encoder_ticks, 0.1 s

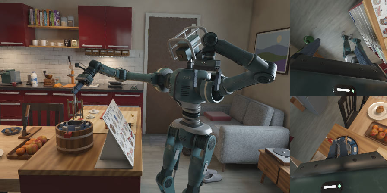R joints 95 40 -77 69 -108 64 25, 707 -273 336, 70 11 -71, 11 -99 -5, 9. L joints 155 67 -117 108 -56 115 -137, 323 339 424, 0 0 -100, 0 -100 0, 110. Torso joints 480. Base. Camera 1155 917 564, -62 -76 -20, -78 63 3
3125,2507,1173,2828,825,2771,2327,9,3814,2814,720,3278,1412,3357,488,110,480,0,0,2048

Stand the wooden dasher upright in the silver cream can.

3117,2495,1165,2820,812,2756,2302,0,3815,2814,721,3279,1413,3357,489,110,480,0,0,2048
